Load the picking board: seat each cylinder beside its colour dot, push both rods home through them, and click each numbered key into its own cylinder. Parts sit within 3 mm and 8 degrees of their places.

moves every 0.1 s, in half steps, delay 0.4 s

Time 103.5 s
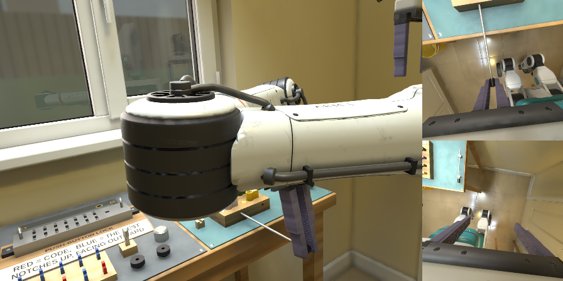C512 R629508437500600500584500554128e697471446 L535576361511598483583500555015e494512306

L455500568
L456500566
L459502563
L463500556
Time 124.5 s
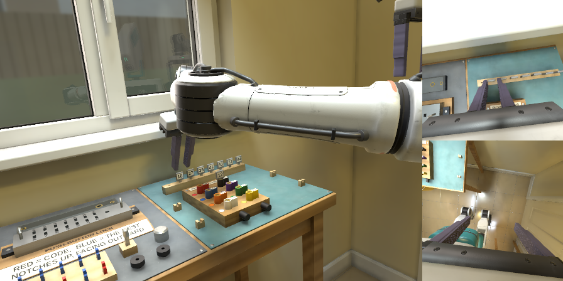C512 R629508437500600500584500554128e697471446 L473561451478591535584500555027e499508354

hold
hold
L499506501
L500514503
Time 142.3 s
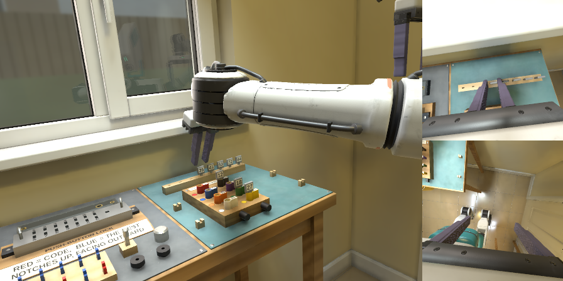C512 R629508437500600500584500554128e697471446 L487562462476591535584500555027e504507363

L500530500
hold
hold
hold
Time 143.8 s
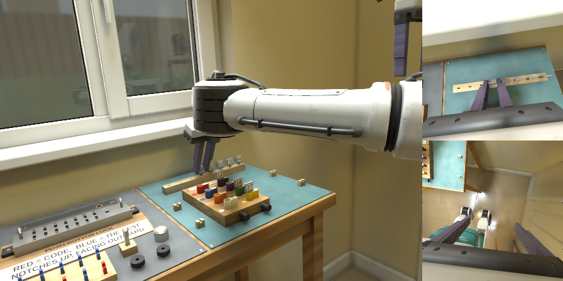C512 R629508437500600500584500554128e697471446 L487569462476591535584500555023e504510363

L540448421503500500500e471468428
L547472408
L551488401500500500500
L551508404500500500500
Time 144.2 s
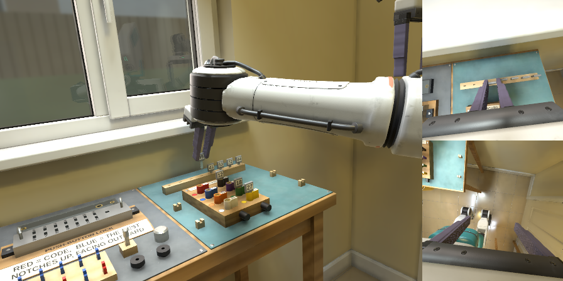C512 R629508437500600500584500554128e697471446 L489553458476590536584500555023e501502357

L548534410500500500500
L537546432
L519542465
L507530487499500499500
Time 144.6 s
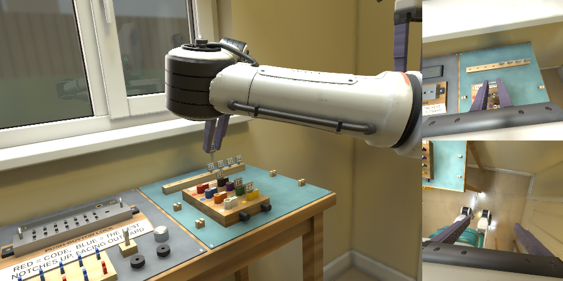C512 R629508437500600500584500554128e697471446 L500548438475589538584500555023e495500339

hold
hold
hold
hold
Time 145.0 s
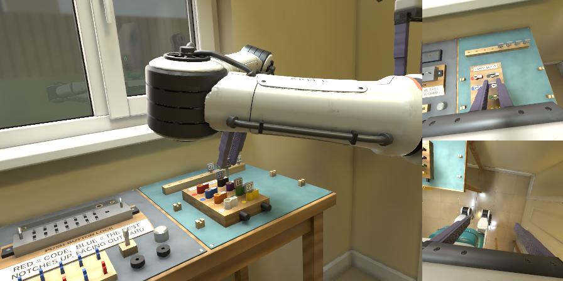C512 R629508437500600500584500554128e697471446 L506556426475589538584500555023e493504331

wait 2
L500504500
L500506500499500499500
L501506499
L501506499
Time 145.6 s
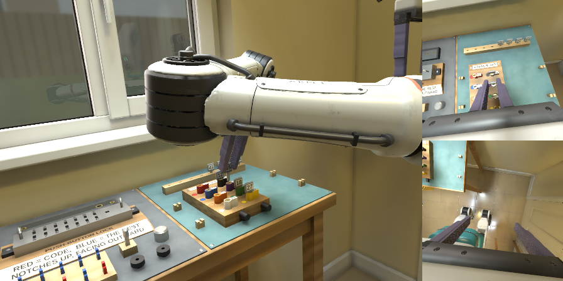C512 R629508437500600500584500554128e697471446 L506557426475589538584500555023e493504331

L500510500
L500510500
L500506500
hold
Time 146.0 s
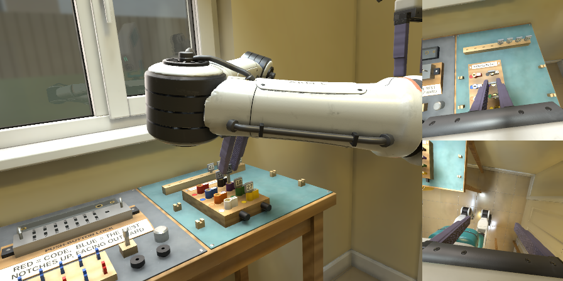C512 R629508437500600500584500554128e697471446 L507558426476589538584500555023e493504332

hold
L500512500
L500524500
L500532500
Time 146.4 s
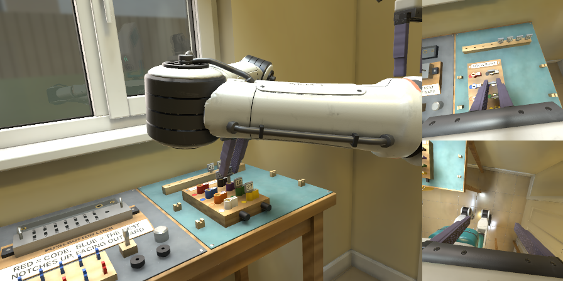C512 R629508437500600500584500554128e697471446 L507559426476589538584500555023e493505332

L500532500
L500526500
hold
L499510499
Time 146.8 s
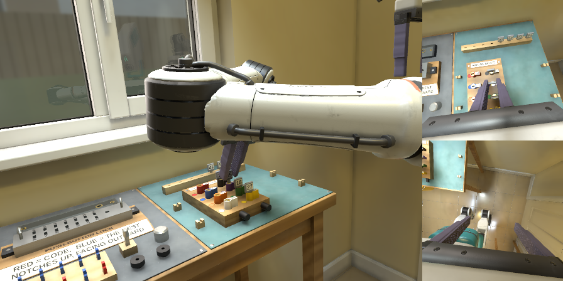C512 R629508437500600500584500554128e697471446 L507563426475589538584500555023e493507331

L499504499
hold
L500502500
hold
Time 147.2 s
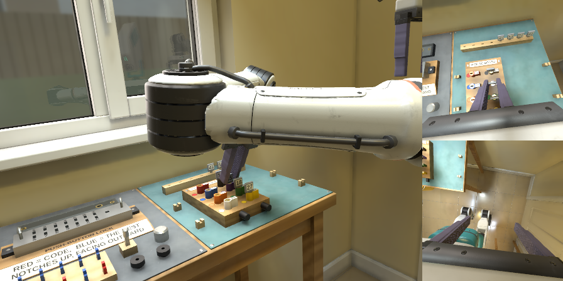C512 R629508437500600500584500554128e697471446 L507564426475589538584500555023e493507331

hold
L500502500500500500510
L500502500500500500504
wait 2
L500500500
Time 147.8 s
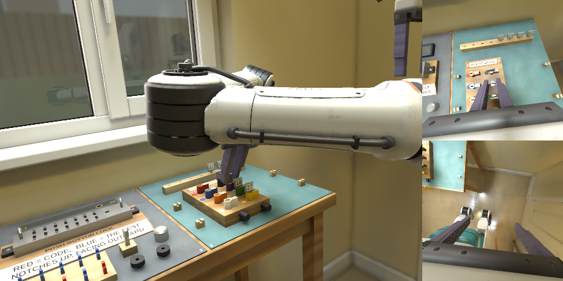C512 R629508437500600500584500554128e697471446 L507564426475589538584500555023e493507331

hold
L500484500
L500454500
L497440511e506470511
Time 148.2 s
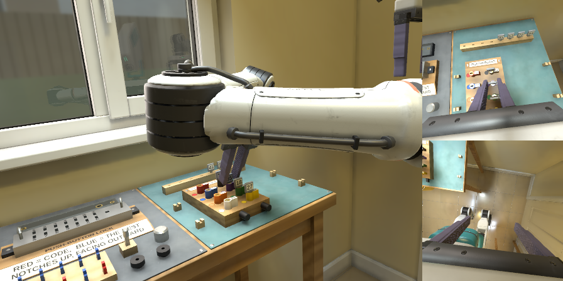C512 R629508437500600500584500554128e697471446 L507564426475589538584500555027e493507331

L491454531
L483478557499500499500
L477498582
L474512599497500500500
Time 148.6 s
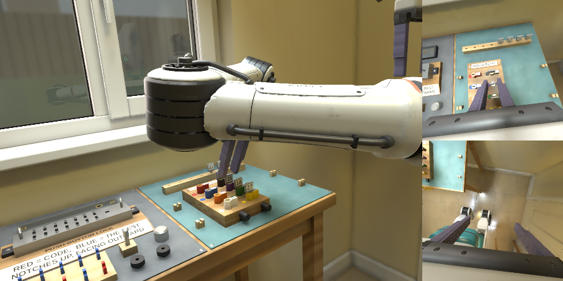C512 R629508437500600500584500554128e697471446 L506556427475589538584500555027e493504332

L473520603497500500500
L473528600
L471530599500500500500
L476528583
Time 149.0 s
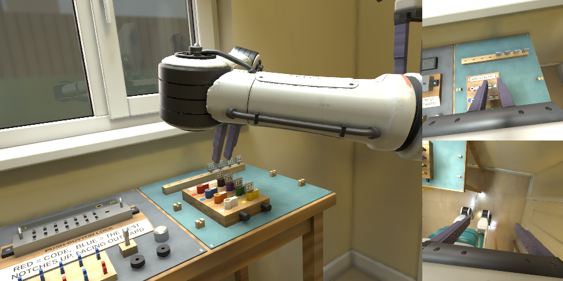C512 R629508437500600500584500554128e697471446 L502554440476590537584500555027e495502342

L484520555
L490510530
hold
hold
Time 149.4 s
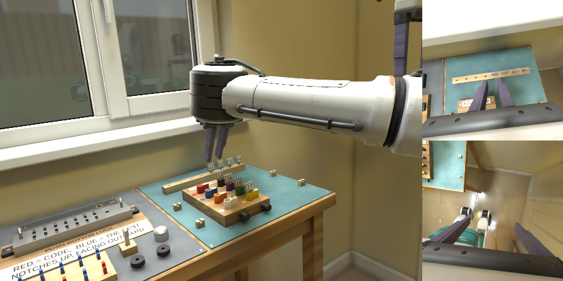C512 R629508437500600500584500554128e697471446 L496560462477591535584500555027e503505362

hold
hold
hold
hold
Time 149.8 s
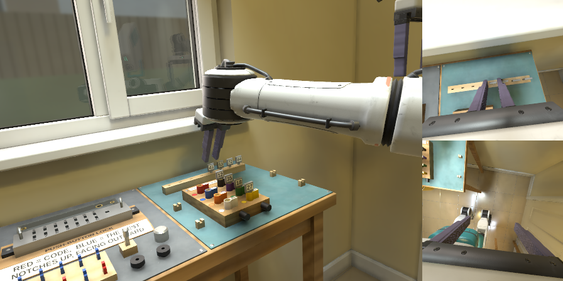C512 R629508437500600500584500554128e697471446 L495562467477591535584500555027e508506369

L499506501
L499514501
L499530501
L500540500
L500530500
hold
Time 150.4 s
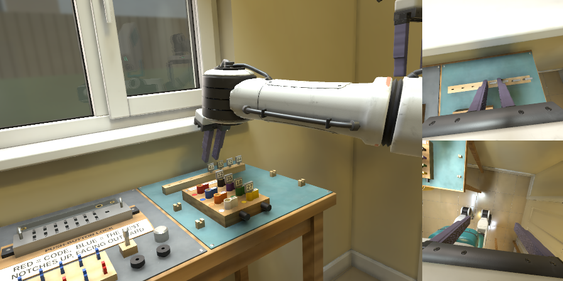C512 R629508437500600500584500554128e697471446 L495562467477591535584500555027e507507369

hold
hold
L500500500500500500473
hold
